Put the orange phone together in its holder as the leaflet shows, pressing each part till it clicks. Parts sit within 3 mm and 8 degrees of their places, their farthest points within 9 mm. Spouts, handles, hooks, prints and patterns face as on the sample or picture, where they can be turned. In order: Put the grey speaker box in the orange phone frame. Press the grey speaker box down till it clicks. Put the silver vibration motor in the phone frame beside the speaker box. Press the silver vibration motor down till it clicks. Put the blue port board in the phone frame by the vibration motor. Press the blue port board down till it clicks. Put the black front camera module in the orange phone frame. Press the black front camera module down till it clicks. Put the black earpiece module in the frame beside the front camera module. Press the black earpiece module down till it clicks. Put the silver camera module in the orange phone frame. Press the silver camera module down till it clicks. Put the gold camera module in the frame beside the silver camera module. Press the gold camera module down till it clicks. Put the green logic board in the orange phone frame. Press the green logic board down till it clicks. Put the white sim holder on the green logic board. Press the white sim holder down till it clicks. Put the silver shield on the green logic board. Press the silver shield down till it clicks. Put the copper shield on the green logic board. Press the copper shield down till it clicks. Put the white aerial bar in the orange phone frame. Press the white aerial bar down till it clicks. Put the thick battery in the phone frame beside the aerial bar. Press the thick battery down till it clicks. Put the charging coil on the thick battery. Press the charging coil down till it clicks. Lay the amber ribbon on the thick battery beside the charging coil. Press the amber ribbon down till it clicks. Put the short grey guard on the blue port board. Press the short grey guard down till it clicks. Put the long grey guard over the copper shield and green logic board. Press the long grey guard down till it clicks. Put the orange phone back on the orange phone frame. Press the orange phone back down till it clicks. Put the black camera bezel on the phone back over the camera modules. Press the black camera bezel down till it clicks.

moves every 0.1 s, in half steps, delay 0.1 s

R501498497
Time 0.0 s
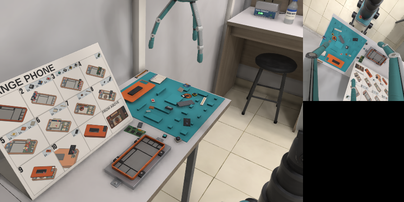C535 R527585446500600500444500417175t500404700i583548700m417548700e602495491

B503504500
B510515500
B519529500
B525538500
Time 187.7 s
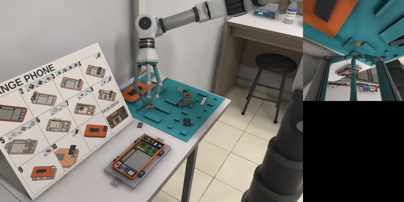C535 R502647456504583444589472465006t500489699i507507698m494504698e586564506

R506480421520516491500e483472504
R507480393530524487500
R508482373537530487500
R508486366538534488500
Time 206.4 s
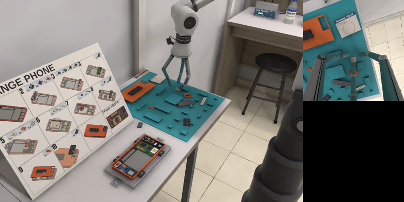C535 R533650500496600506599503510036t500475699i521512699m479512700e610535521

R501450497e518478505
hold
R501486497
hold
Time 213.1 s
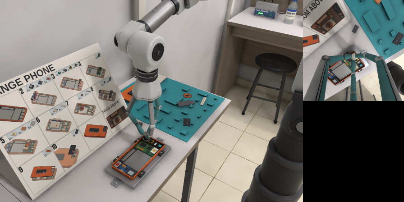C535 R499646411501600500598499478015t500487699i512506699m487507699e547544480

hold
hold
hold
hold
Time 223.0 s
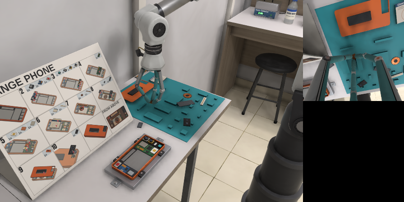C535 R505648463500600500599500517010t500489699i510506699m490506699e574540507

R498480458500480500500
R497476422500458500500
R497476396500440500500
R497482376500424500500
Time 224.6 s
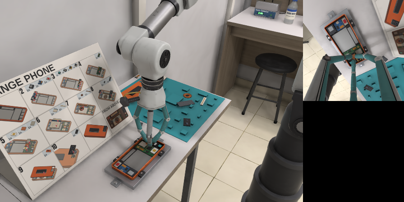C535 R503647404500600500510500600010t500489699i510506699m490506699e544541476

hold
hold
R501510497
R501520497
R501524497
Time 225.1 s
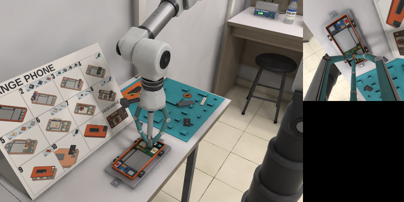C535 R503647403500600500509500600010t500489699i510506699m490506699e544542475

R501516497
R501508497
R501502497
hold
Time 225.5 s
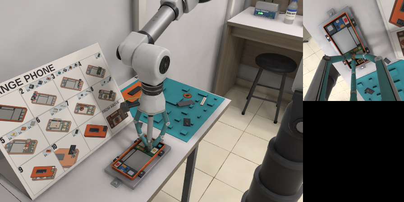C535 R503650403500600500509500600010t500489699i510506699m490506699e544544475

hold
Rt500505499i493496498m507496498
Rt500502500i496498499m503498499
R501496497t500498501i501501500m499500500
R501490497500498500500t500497500i502502500m497501500
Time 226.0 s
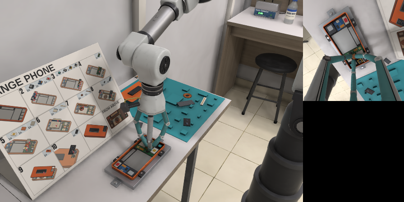C535 R503650403500600500509500600010t500489699i510506699m490506699e544544475

R501484497t500496500
R501480497t500498500
R501480497
R501484497
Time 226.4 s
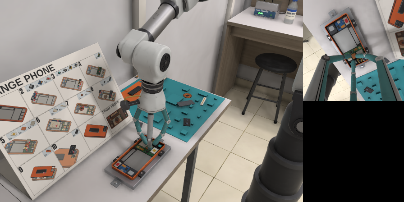C535 R503648403500600500508500600016t500485699i512507699m487507699e544543475

hold
hold
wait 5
R499500498t500504500i497498500m504498500
R499502498
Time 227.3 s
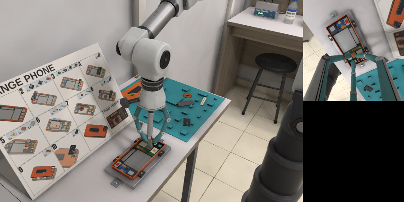C535 R503647403500600500508500600016t500485699i512507699m487507699e544542475

R499506498t500504500i497498500m504498500
R499506498t500504500i497498500m504498500
R499508498t500504500i497498500m504498500
R499508498t500504500i497498500m504498500
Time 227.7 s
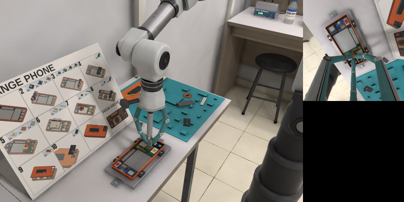C535 R503647403500600500508500600007t500491699i509505699m492505699e544542475

R499510498t500504500i497498500m504498500
R499512498t500504500i497498500m504498500
R501520497t500504500i496498500
R501526497t500503499i496498499m504497498
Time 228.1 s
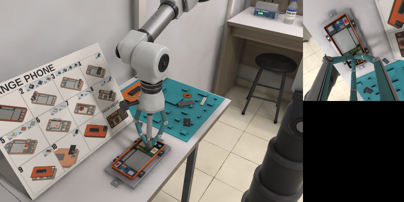C535 R503649403500600500508500600000t500494700i506504700m495504700e544543475

R502536499501500502500t500507497i492495496m509494496
R502546499t500511496i486492494m514490494
R500544500t500512496i485491494m516489494
hold
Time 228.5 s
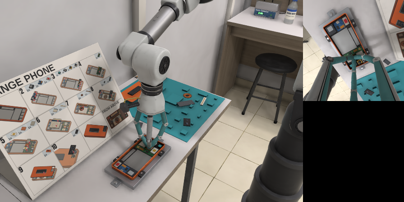C535 R503650403499600500508500600000t500496698i505504698m495505698e544544474

hold
hold
R501516502t500508498i488491496m513491496
R503490505t500500499i496495498m504495498
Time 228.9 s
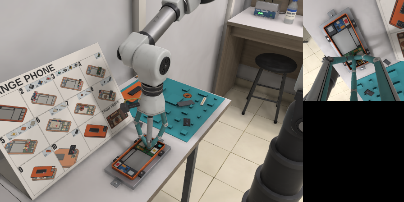C535 R503651403499600500508500600000t500497698i505505698m496504698e543545474

R514478517502496499500t500492501i505501501m494501501
R529470536500488500500t500490501i508504501m491504501
R553464563500474500500t500492501
R573468588500460500500
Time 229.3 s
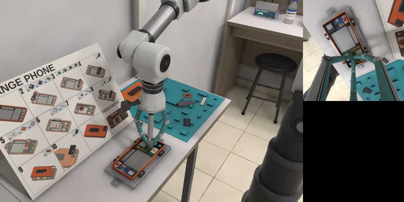C535 R504649405500600500506500600007t500489699i509505699m492505699e545543477

R584476605500450500500
R590482610502444499500e583458601
R591488612502442499500e593462597
R591492612502440499500e598462590
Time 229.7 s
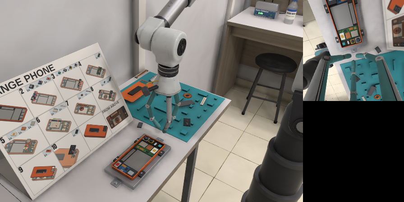C535 R514645419499600500485500599017t500485700i513508699m487507700e556536493

R591494612501440497500e609468588
R591496612501440497500e613466580
R591498612501440497500
R591500612502440499500
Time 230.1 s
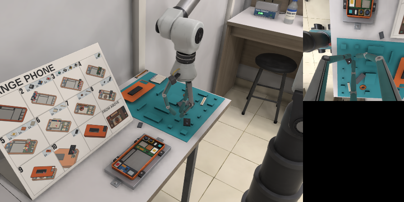C535 R531644440499600500450500587017t500485700i513508699m487507700e573530507

R591502612502440499500
R590504610502442499500e650490557
R587508605502446499500e656504548
R578510597502452499500e654516538
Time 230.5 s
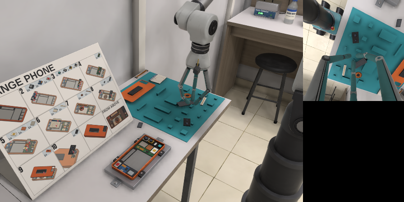C535 R545644459499600500424499565017t500485700i513508699m487507700e594526518

R563512578502462499500e630526523
R548510557502474499500
R529508531
R512502514
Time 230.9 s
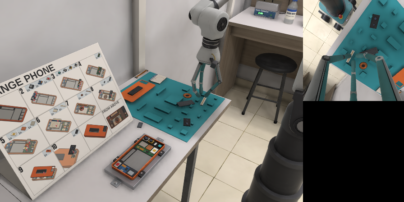C535 R557646473499600500411499546017t500485700i513508699m487507700e616529523

hold
hold
hold
hold
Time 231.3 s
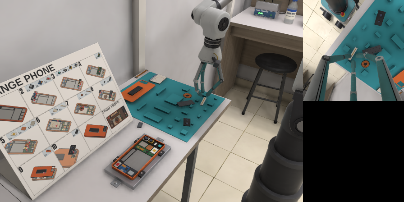C535 R558647475499600500410499544017t500485700i513508699m487507700e619530523

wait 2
R501518497
R501534497
R501542497499500498500
R499534498
R501522497
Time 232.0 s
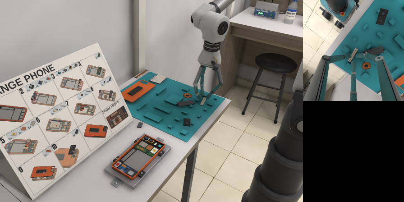C535 R558650475500600500410500544017t500485700i513508699m487507700e617532523

R501514497
hold
hold
hold
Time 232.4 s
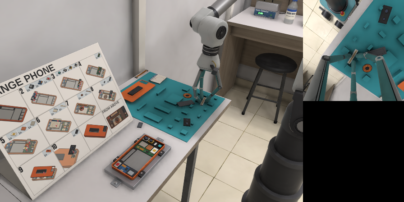C535 R558654475500600500410500544017t500485700i513508699m487507700e616534522

hold
Rt500503500i498499500m502499500
Rt500505500i496497500m504498500
Rt500505500
Rt500502500i499499500m501499500
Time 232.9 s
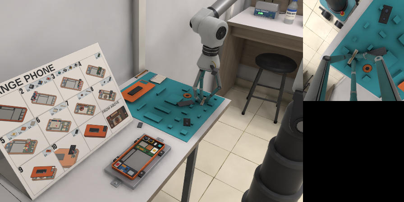C535 R558654475500600500410500544012t500488700i511506700m489507700e616534522

Rt500505498i495497498m505496498
Rt500507497i492495496m508495496
hold
Rt500507498i493495497m507495497
Ri494495498m506494498
